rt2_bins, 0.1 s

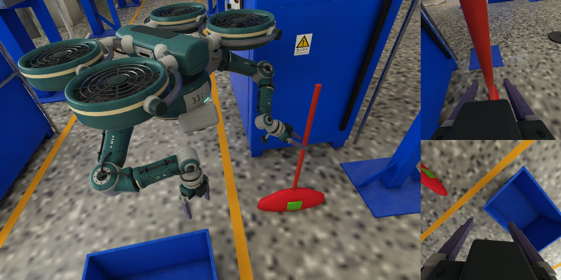R 280 -209 548, 0 0 -100, 0 -100 0, 80. L 400 339 493, 57 54 -63, 69 -73 0, 59. Camera 656 -485 1251, -53 53 -66, 75 65 -9

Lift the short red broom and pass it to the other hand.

0 128 128 128 128 128 128 0 132 131 128 128 128 128 89
